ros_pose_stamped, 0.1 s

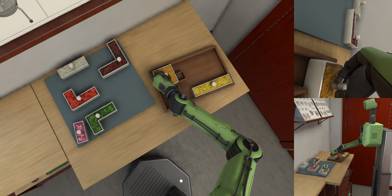R 435 -543 82, 20 -72 -66, 94 33 -6, 12, tips 15 30 124, 25 56 125, 7 58 126, -10 43 56. Base. Camera 320 -261 1079, 11 -14 -98, -78 -63 0
pose: {position: {x: 0.4348, y: -0.5429, z: 0.0816}, orientation: {x: 0.519, y: 0.750, z: -0.260, w: 0.317}}
gripper: {position: 0.0116}
thumb: {thumb_x: 0.0149, thumb_y: 0.0305, thumb_z: 0.1240}
index: {index_x: 0.0246, index_y: 0.0560, index_z: 0.1255}
middle: {middle_x: 0.0068, middle_y: 0.0582, middle_z: 0.1261}
ring: {ring_x: -0.0101, ring_y: 0.0433, ring_z: 0.0558}
base: {forward: 0.0000, left: 0.0000, turn_left: 0.000}

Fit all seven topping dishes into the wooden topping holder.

pose: {position: {x: 0.4363, y: -0.5419, z: 0.0745}, orientation: {x: 0.519, y: 0.750, z: -0.261, w: 0.318}}
gripper: {position: 0.0002}
thumb: {thumb_x: 0.0140, thumb_y: 0.0472, thumb_z: 0.1188}
index: {index_x: 0.0221, index_y: 0.0491, index_z: 0.1226}
middle: {middle_x: 0.0055, middle_y: 0.0484, middle_z: 0.1213}
ring: {ring_x: -0.0101, ring_y: 0.0428, ring_z: 0.0554}
